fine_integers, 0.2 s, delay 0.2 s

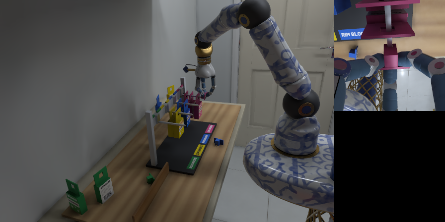R 438 -203 207, -2 -3 -100, -55 -84 4, 8, tips 0 -12 144, 14 8 145, -5 4 145. Base. Camera 147 926 673, 36 -83 -42, -93 -37 -7
43753,-20270,20684,29758,-8884,-119,758,0,-1236,14402,1403,829,14452,-525,419,14478,0,0,0

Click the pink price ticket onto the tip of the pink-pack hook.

43677,-20290,21488,29747,-8887,-299,3652,0,1730,12338,-2293,-1384,11068,3048,-1722,10614,11,4,1
